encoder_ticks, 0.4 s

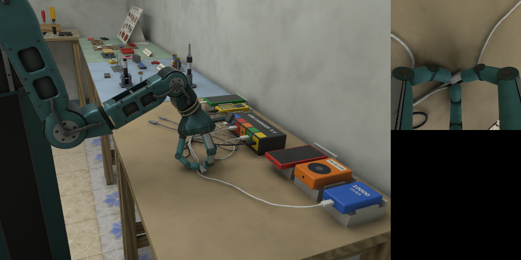R joints -63 7 107 -1 -80 140, 315 321 856, 40 -18 -90, 5 -97 22, 18, tips 0 -17 137, 15 9 137, -15 8 136. Torso joints 707. Base. Camera 749 -275 1296, -56 72 -41, 78 62 2
1327,2125,3262,2033,1141,3636,18,0,-17,137,15,9,137,-15,8,136,707,0,0,2048

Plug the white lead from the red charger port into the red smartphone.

1336,2137,3244,2071,1146,3573,19,0,-17,137,15,9,137,-15,9,137,707,0,0,2048
